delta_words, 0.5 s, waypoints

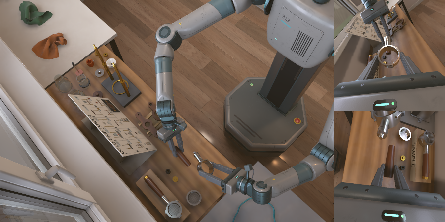R -76 1315 374, 14 86 -48, -74 -23 -63, 29. L 53 1277 281, -77 43 47, 63 51 58, 71. Base. Camera 2148, -9 91 41, 100 10 0

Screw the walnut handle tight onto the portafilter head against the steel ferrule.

R right 11 up 83 away 82 tipnear 9 cw 1 tipleft 25 close 29 L up 1 away 1 tipaway 0 close 10 B500500500
